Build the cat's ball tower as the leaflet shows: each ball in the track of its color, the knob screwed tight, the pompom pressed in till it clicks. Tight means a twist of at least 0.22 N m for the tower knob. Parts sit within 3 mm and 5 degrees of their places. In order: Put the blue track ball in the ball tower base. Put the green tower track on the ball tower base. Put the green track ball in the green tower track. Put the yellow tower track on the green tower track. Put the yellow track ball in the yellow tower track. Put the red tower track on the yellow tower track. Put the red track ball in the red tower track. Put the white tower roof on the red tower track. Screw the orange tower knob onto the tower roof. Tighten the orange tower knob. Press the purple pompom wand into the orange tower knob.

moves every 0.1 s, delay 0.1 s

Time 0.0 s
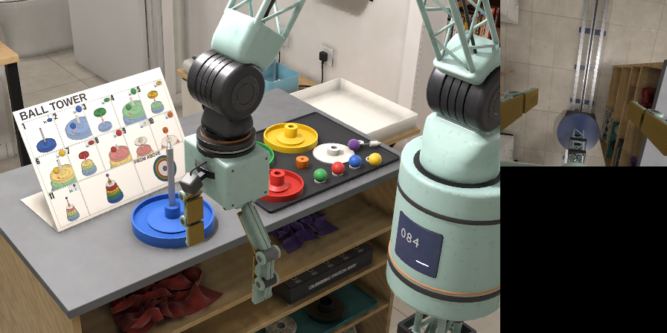C530 R494691497500600500439500579176e553518548

hold
B498500498
B492500493
B483500485
B474500477
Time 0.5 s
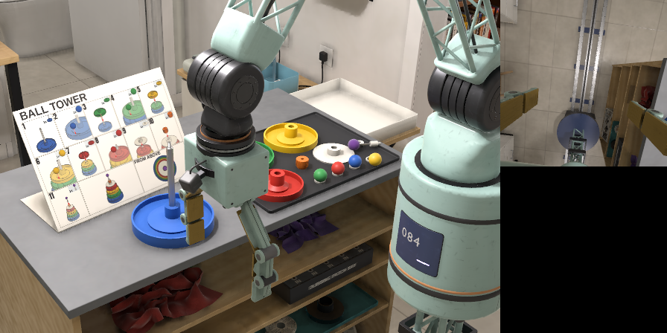C530 R494692500500600500440500580176e553518549

B466500469
B459499463
B452497457
B445495451
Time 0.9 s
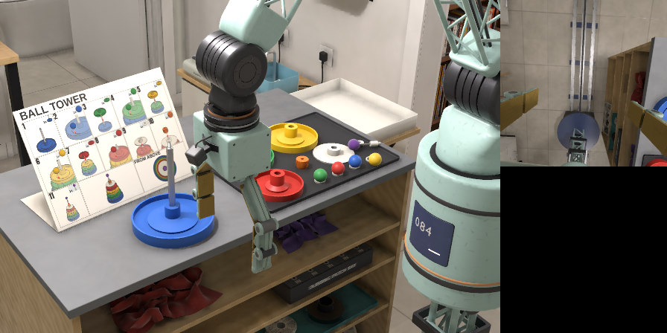C530 R496692521500600500447500585176e559518563

B439492446
B434489442
B431487439
B429483437
